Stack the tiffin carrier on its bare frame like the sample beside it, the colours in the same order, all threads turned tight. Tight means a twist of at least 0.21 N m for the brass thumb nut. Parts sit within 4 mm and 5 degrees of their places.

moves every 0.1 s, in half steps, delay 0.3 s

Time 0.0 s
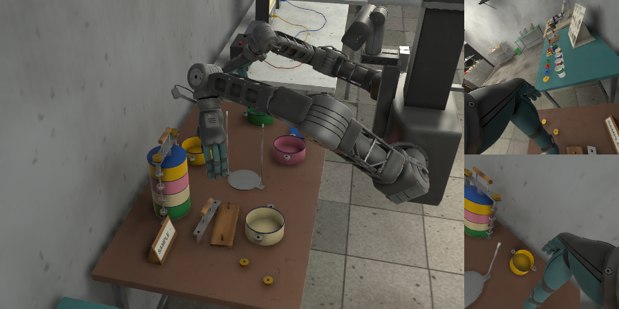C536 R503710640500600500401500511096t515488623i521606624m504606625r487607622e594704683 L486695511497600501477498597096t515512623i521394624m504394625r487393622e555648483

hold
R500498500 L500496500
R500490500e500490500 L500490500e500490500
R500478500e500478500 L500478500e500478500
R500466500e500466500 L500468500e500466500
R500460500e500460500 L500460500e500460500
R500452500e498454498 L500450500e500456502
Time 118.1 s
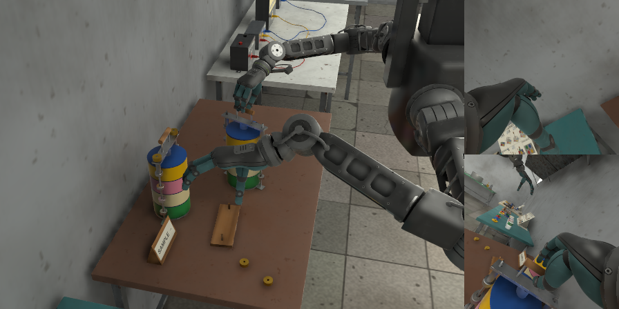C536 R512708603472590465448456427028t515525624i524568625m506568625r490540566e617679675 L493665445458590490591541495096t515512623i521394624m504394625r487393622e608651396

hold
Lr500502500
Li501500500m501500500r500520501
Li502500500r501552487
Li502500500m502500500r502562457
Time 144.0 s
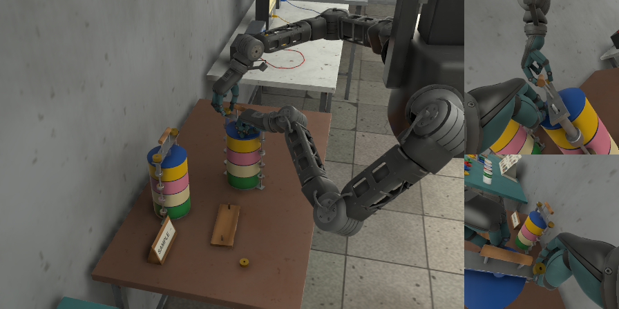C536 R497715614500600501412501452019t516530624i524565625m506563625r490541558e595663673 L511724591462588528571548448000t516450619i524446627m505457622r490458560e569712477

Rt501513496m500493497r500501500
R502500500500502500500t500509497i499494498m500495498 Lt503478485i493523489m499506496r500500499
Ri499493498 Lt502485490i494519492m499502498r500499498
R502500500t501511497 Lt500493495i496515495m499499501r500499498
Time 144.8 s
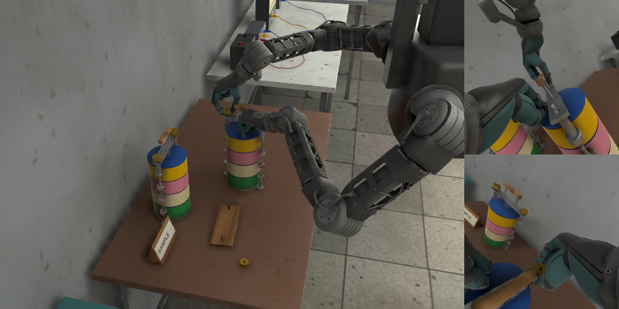C536 R497715614500600501400500504020t515529624i524564625m506563625r490543556e593672670 L511724590462588528571548448000t516447619i526445627m505460619r490456554e569712477

R504502501500426498500 Lt497508502i499505499r500502504
R502500500500416500500i500501500 Lr500502504
R502502500498414500500 L502532498r500501503
R502502500498412500500m500502500r500499502 L502532498
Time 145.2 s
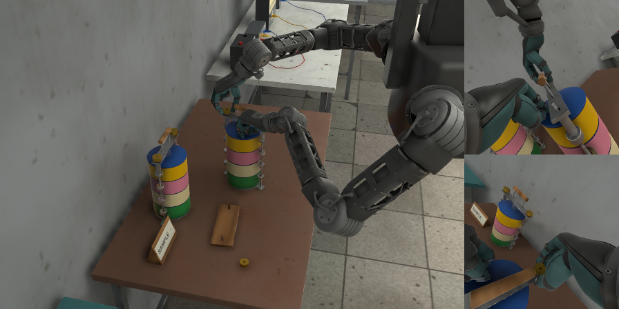C536 R497715614500600501401501486024t515527624i524566625m505565625r490543556e595671671 L511724590462588528571548448000t516451620i526445627m505457620r490456555e569712477

R504500501500408500500r500498504 Lr500500501
R502500498500404500500r500498506 Lr500500501
R502502498500400500500t500499500i500501500m501501500r500498506 Lt497505501i498506498
R502502498500392500500r500499505
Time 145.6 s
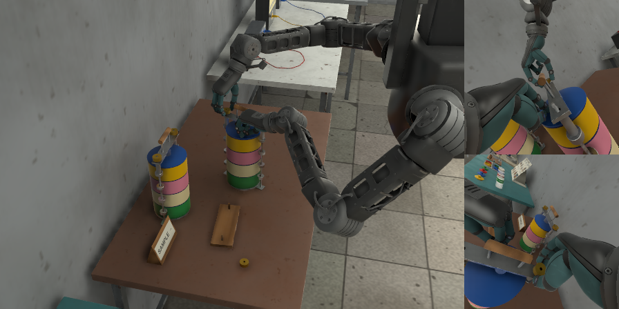C536 R497715615500600501433501425026t515526624i524567625m506567625r490542557e591670669 L511724590462588528571548449000t516453620i527445627m505455622r490458559e569712477

R504500499500406500500r500500504e428496445
R502500498500448498500 Li497506498
R504502503502484498500r500500501 Li497506498m499495502
Li497507498
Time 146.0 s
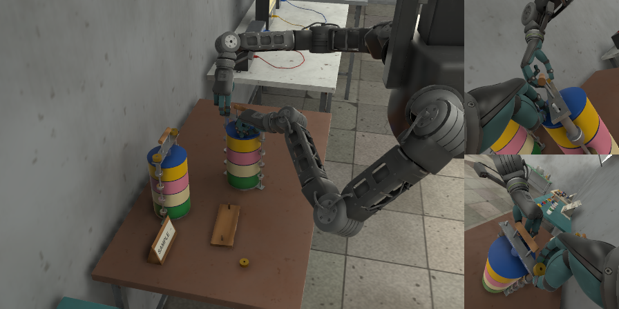C536 R497715614500600500501500400028t515525624i524568625m506568625r490540564e577672659 L511724590462588529571548449000t516453619i526445627m505454622r490458560e569712477

hold
Lt499499500i498509497m500501500
Lt501485494i495516494m500509496
R504502499 Lt503472485i493523489m499515491r500500499
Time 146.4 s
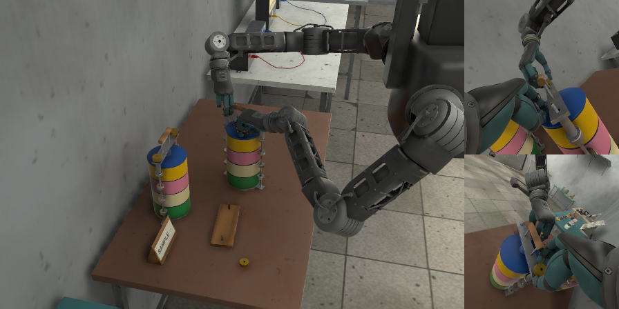C536 R497715614501600501515501401028t515525624i524568625m506568625r490540566e575672658 L511724591462588529571548449000t516455620i525445627m504451623r490458560e569712477

Lt504472484i493524488m500514491r500499497
Lt504477486
Lm499507496r500499497
Lt503478486
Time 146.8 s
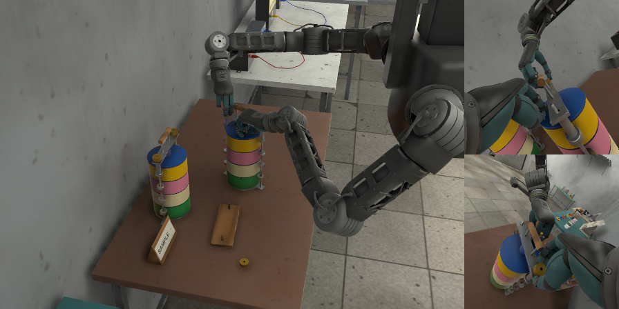C536 R497715614500600501515501401028t515525624i524568625m506568625r490540566e576672658 L511724591462588529571548448000t516447618i525446627m505457621r490458560e569712477

Rt500504500i500496500m500495500 Lt503477487
R502502500
R502502502498502502500i500496500m500495500 Lt502484490i494520491m499503498r500499498
Rt500499500i500496500m500500499 Lt501491494i496516493m499500500
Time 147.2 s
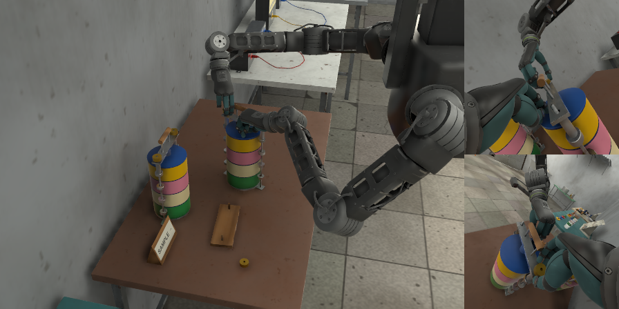C536 R497715614500600501515501401028t515525624i524568625m506568625r490540566e576672658 L511724591462588529571548449000t516446618i525446627m505460618r490457556e569712477

R502502500500502500500i500498500 Lt499499498i497512496m499497502r500499498
R502502500t500505499m499495498 Lt498508502i496507498m500494503r500499498
R504502501500508500500t501512497i499495498m499492498r500500497 Lt498514505i497505499m501492504r500499500
R504502501500546500500t501512497 Lr500501502
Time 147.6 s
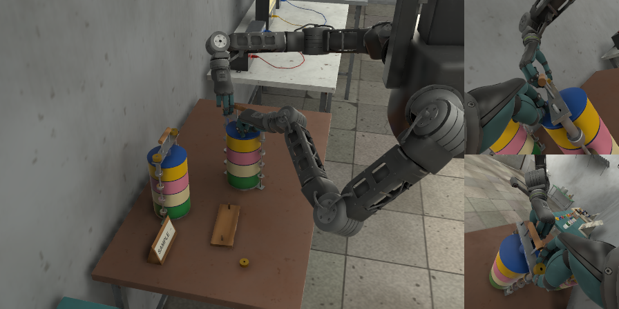C536 R497715614500600500514500401023t515527624i524564626m507566626r490540566e576672658 L511724591462588529571548449000t516444617i527446626m505459619r490456554e569712477

R502502502500588500500m500493498r500500497 Lr500502504
R502500502500604500500t501511497i499495499m500493498r500500497e575490558 Li498506498r500502504
R502500500498602500500t501513497i499494498m500491497 Li498505498r500501504
R502500500498584502500t501514496i499493498r500500497 Lt497510503
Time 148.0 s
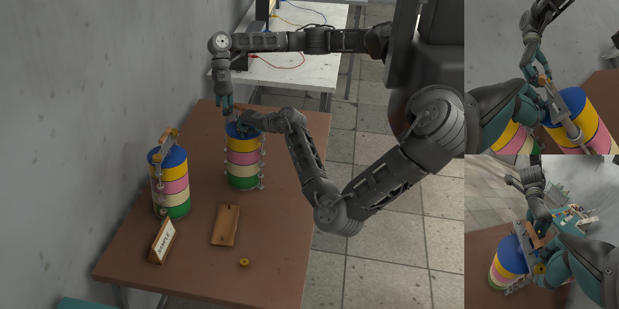C536 R497715614500600501492501400020t515529624i524563625m506565625r490540563e583672664 L511724590462588529571548448000t517448618i527445627m505457620r490457555e569712477

R502500500498558502500t501515496m500490496r500501497
R502500500500538500500
R502500500500530500500t500510497i499496499m500493497r500501497 Li497507499
R502500502500528500500r500501498
